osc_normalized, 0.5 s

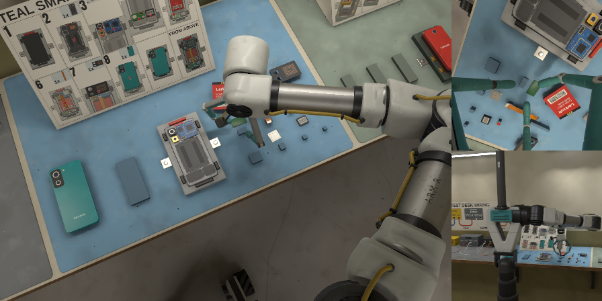R 497 -292 7, 0 0 -100, 100 -1 0, 49, tips 0 -31 168, 27 15 168, -26 15 168. Base. Camera 115 -80 993, 33 -14 -93, -42 -91 -1

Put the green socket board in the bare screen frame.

[-0.001, 0.002, -0.105, 0.000, 0.000, 0.000, 0.44, 0.000, 0.000, 0.000, 0.000, 0.000, 0.000, 0.000, 0.000, 0.000, 0.000, 0.000, 0.000]
